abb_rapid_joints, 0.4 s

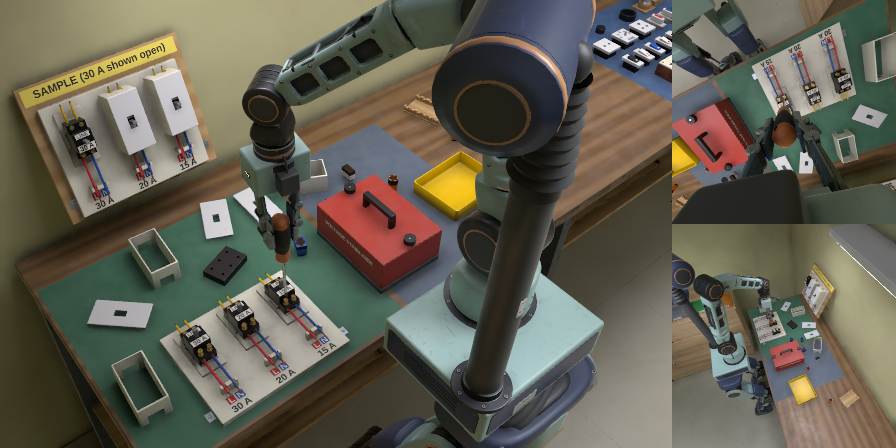R joints -5 6 31 123 -4 52 -133, 329 202 1028, 0 -1 -100, 15 99 -1, 32. Torso joints 366. Base. Camera -399 664 1920, 55 -44 -71, -62 -79 1
MoveAbsJ [-4.7,5.7,31.0,123.1,-4.0,52.4,-133.4], vmax, fine, tool0;
g_MoveTo 31.8;
Set_torso [365.7];
Set_base [0.0,0.0,0.0];

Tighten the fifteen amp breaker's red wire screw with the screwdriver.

MoveAbsJ [-3.8,6.0,32.3,122.8,-4.5,52.4,-150.4], vmax, fine, tool0;
g_MoveTo 0.0;
